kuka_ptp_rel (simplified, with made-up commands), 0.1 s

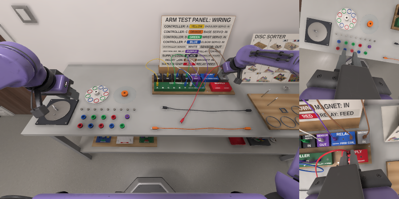R joints 128 31 10 67 -21 -40 1, 693 -429 119, 48 -3 -88, 9 -99 8, 11. L joints 169 76 35 132 -50 -100 80, 421 290 245, 37 0 -93, 0 -100 0, 21. Torso joints 686. Head 0 52. Camera 125 0 595, 62 0 -78, 0 -100 0

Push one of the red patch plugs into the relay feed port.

R: PTP_REL {A1 -3.19, A2 -0.86, A3 1.43, A4 -3.60, A5 1.02, A6 0.21, A7 0.01}
R: GRIP(0.0)
